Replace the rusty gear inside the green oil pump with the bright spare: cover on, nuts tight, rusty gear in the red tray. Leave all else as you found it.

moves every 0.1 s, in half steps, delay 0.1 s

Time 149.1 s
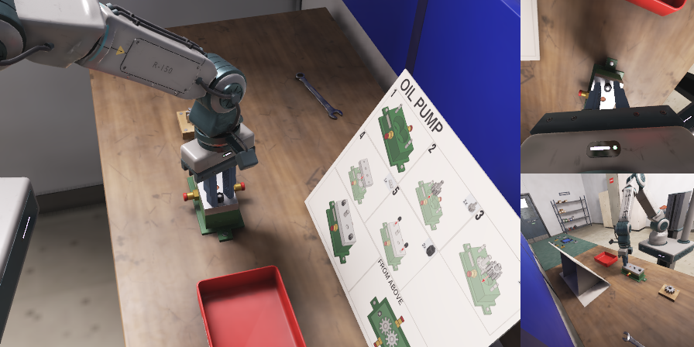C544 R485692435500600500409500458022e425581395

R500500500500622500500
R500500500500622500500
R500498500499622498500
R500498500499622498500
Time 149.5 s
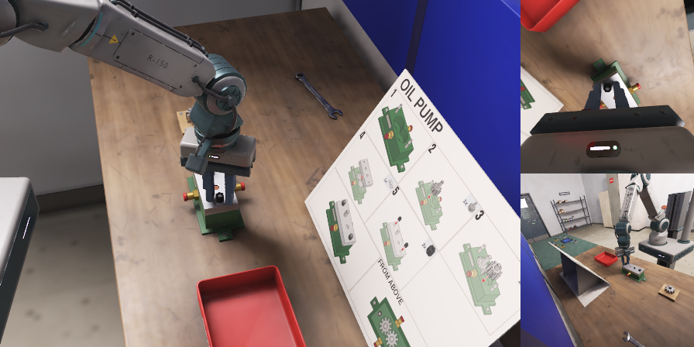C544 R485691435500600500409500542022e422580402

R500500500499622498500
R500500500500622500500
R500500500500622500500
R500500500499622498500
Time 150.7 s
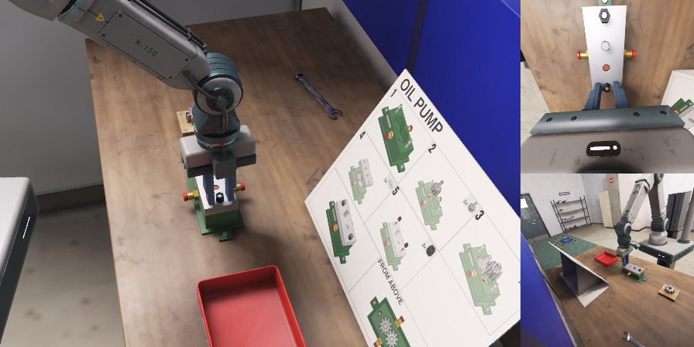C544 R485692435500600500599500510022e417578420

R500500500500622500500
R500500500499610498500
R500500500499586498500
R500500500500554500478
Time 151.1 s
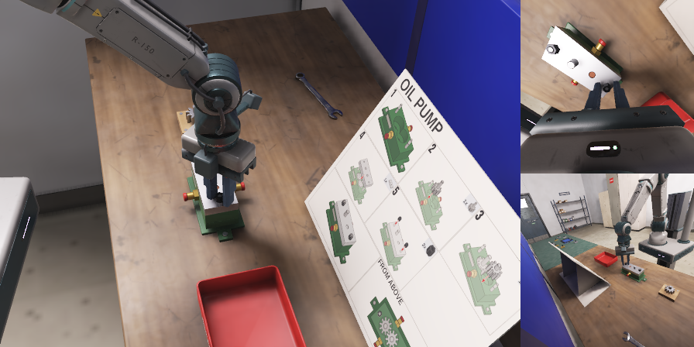C544 R485692435500600500576500435022e415579425

R499500498500526500500
hold
hold
R500500500500472500500
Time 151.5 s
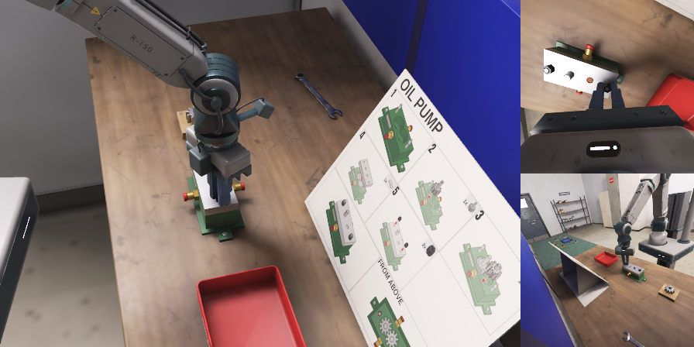C544 R485692435500600500564500423013e415579426

R500500500500426500500
R500500500501392502500
R499500498501380502500
R499500498501378502500
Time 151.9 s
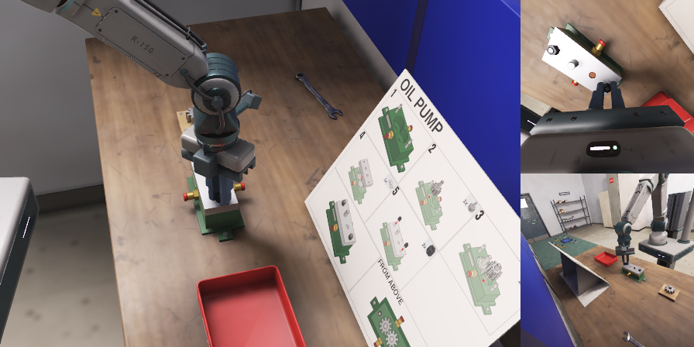C544 R485692435500600500594500467012e416579422

R502500499500378500500
R502500499501378502500
R502500499501378502500
R502500499501378502500
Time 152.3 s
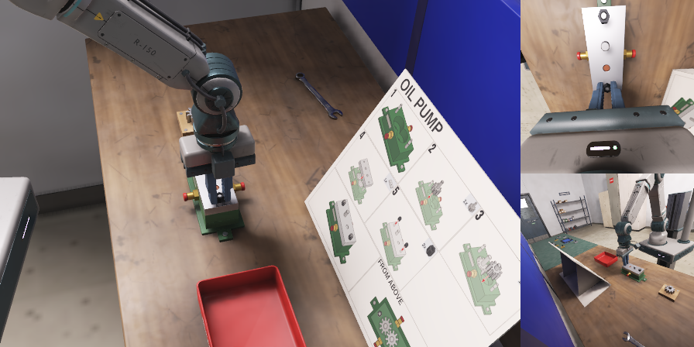C544 R484692435500600500587500550013e418578416

R502500499500378500500
R502500499500376500500
R502500499501376502500e511502464
R502500499501378502500
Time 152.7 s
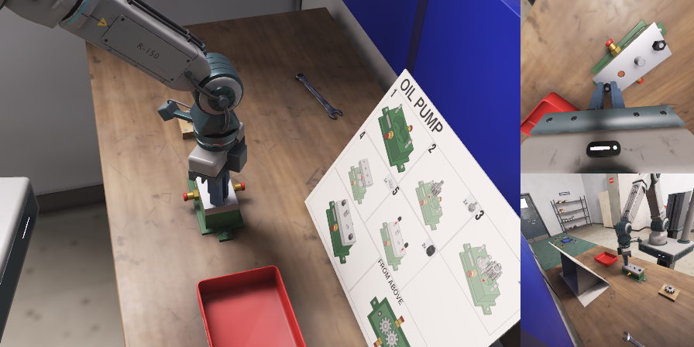C544 R484691435500600500517500598012e420578410

R503500500501378502500
R503500500500378500500
R503500500500378500500
R503500500501378502500
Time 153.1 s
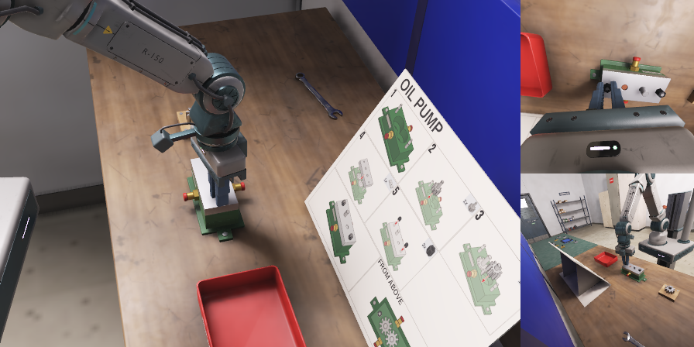C544 R484691435500600500436500577012e422579404

R501500502501378502500
R501500502501378502500
R501500502503378500500
R501500502503376500500
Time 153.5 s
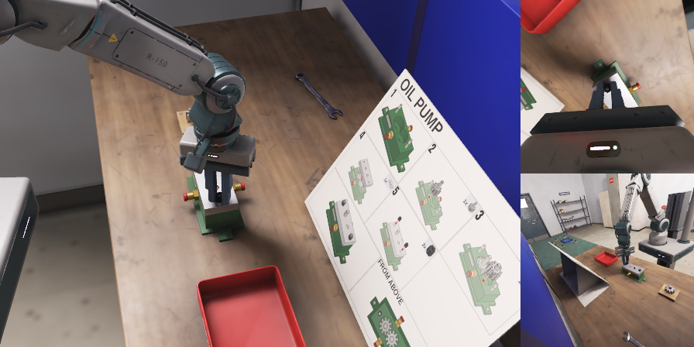C544 R484691435500600499400500502012e424581397

R501500502501376502500e515514456
R501500502501378502500
R500500500501378502500
R500500500501378502500
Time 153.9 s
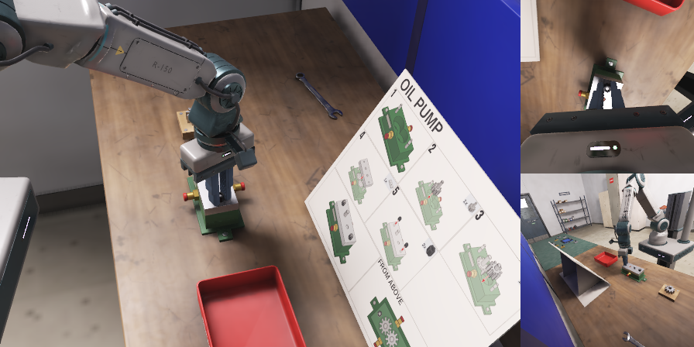C544 R485691435500600500434500425012e427584389

R500500500501378502500
R498500501501378502500
R498500501501378502500
R498500501501390502500
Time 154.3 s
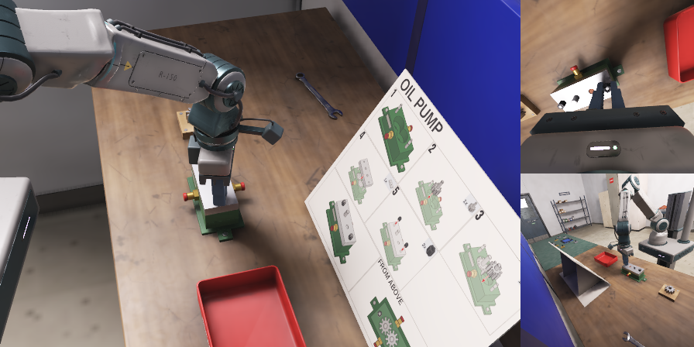C544 R485691435501600500515500401012e430588381

R500500500501414502500
R500500500501444502500
hold
R500500500500494500500
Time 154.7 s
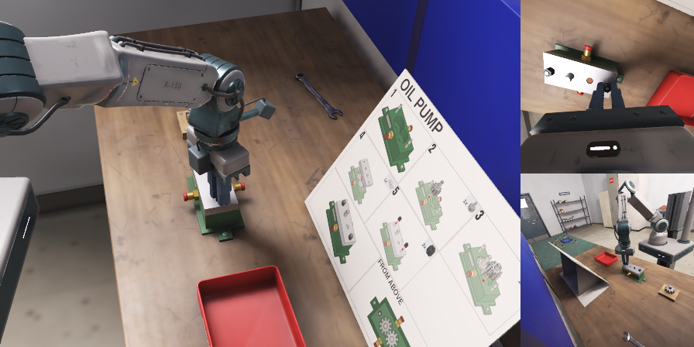C544 R484691435500600500564500423012e433591376

hold
hold
R500500500500500500510
hold
hold
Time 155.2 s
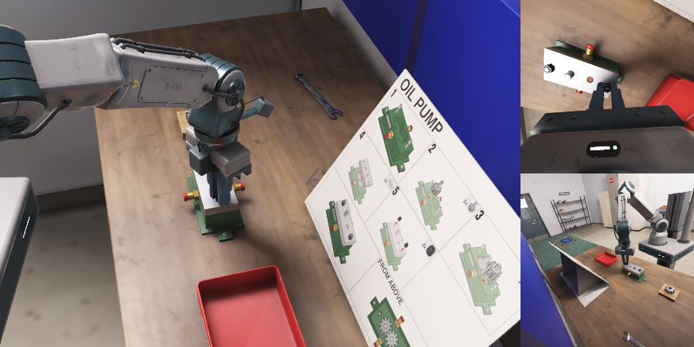C544 R484691435500600500564500423022e433591376

hold
R500500500500526500500
R500500500500572500500
R498498501500608500500
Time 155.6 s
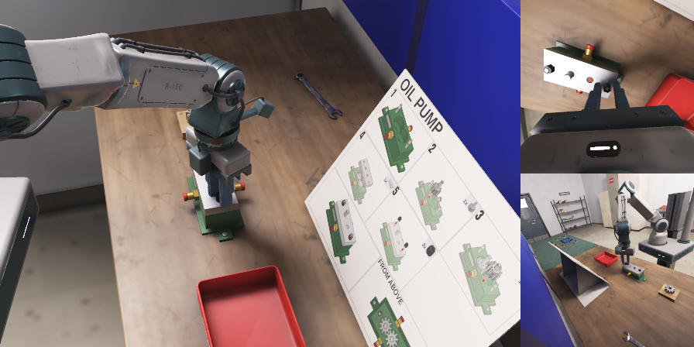C544 R485691435500600500554500416022e432590378

R500498500499620498500
R499500498499622498500
R500500500499622498500
R500500500500622500500
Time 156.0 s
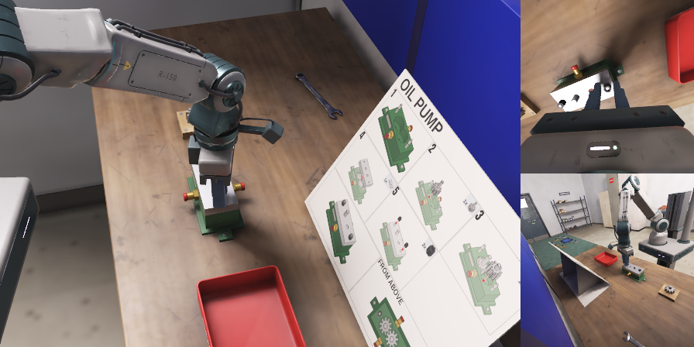C544 R484691435500600500473500404022e428584387

R500498500500622500500
R500500500499624498500
R500498500499624498500
R500500500499622498500
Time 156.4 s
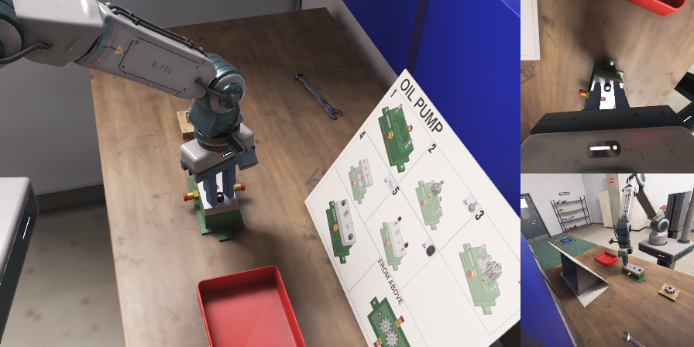C544 R484691435500600500409500459022e424581395

R499500498500622500500
R499500498500622500500
R500500500500622500500e492494526
R500500500499622498500
